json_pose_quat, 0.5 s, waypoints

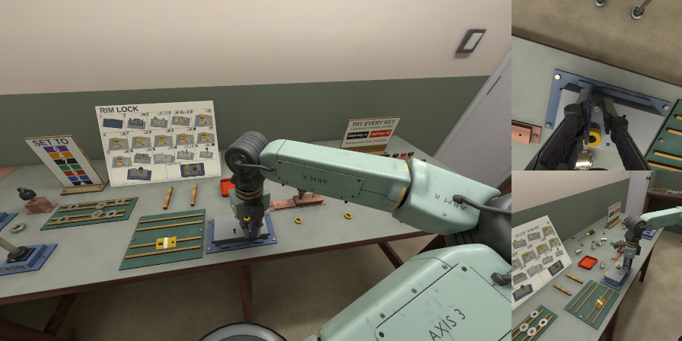R 537 -48 55, 0 0 -100, -28 96 0, 14. Base. Camera 241 -14 491, 78 -13 -61, -16 -99 0
{"arm": {"position": [0.537, -0.048, 0.055], "rotation": [0.001, -0.141, 0.990, -0.001], "gripper": 0.014}, "base": [0.000, 0.000, 0.000]}

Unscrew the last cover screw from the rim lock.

{"arm": {"position": [0.539, -0.042, 0.054], "rotation": [0.001, 0.441, 0.897, -0.001]}}
